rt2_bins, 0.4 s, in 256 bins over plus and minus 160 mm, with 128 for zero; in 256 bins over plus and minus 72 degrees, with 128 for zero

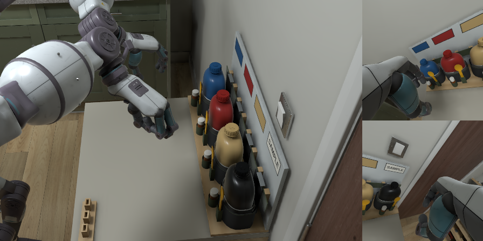R 733 -156 364, 12 -9 -99, 82 -55 15, 11, tips 24 36 133, 26 80 136, 9 54 93. L 684 201 284, 12 9 -99, -82 -55 -15, 53, tips 22 -21 153, 34 -94 155, 9 -94 154. Base. Camera 816 -847 1102, -2 71 -70, 100 4 1

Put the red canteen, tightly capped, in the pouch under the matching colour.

1 128 128 128 128 128 128 231 128 128 128 128 128 128 128 128 128 128 128 128 128 128 128 142 128 128 128 128 128 128 128 128 128 128 128 128
